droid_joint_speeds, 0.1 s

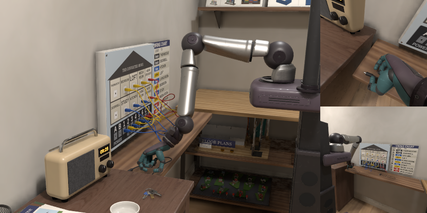R joints -5 84 28 95 10 -38 -8, 501 299 22, -3 39 -92, 100 7 0, 12, tips 17 28 106, 17 66 108, 6 44 74, -10 40 66, -21 39 60. Torso joints 865. Base. Camera 32 1565 624, 31 -92 -24, -95 -32 1

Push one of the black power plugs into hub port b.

[-0.02, 0.13, -0.01, -0.12, -0.05, 0.00, 0.02, 0.87, 0.000, 0.000, 0.000, 0.000, 0.000, 0.000, 0.000, 0.000, 0.000, 0.000, 0.000, 0.000, 0.000, 0.000, 0.000, 0.000, 0.000, 0.000, 0.00]
